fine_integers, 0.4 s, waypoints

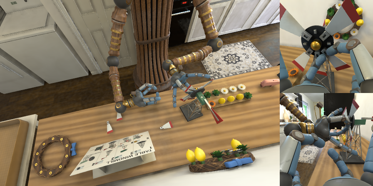R 643 -150 979, -13 97 21, 70 24 -67, 18, tips 0 -18 163, 146 0 158, 0 19 162, -146 0 157. L 735 40 1013, 97 23 8, 10 -70 71, 8, tips 0 14 163, 138 0 162, 0 -14 163, -139 0 163. Base. Camera 1043 -287 1754, -47 2 -88, 20 97 -9
64277,-15048,97922,-12340,-6324,-5661,1754,0,-1842,16321,14603,-8,15760,-9,1872,16249,-14649,-16,15692,73542,4020,101252,16505,9247,19697,841,0,1364,16322,13828,5,16237,-12,-1438,16319,-13921,8,16282,0,0,0

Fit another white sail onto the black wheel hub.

64275,-15014,97928,-12431,-6336,-5632,1827,0,-1793,16229,14595,-8,15772,-9,1895,16271,-14691,-17,15649,73582,3967,101251,16504,9247,19696,1363,0,1581,16318,14444,5,15881,-12,-1646,16314,-14338,8,15937,21,-84,-1
